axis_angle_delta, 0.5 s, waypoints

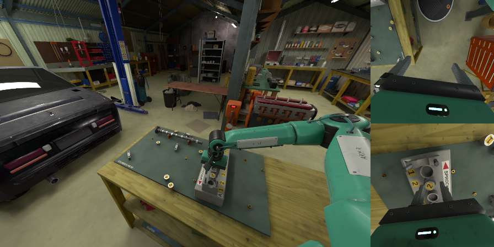R 486 -259 139, 1 0 -100, 60 80 1, 40. L 377 297 574, -1 0 -100, -57 82 0, 110. Base. Head -16 32. Camera 140 -25 674, 82 -23 -53, -27 -96 0

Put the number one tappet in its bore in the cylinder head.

right position: 3.4 12.2 0.2; rotation: -0.66 0.74 0.11 0.3; gripper: 4.6
left position: 0.1 0.1 -0.1
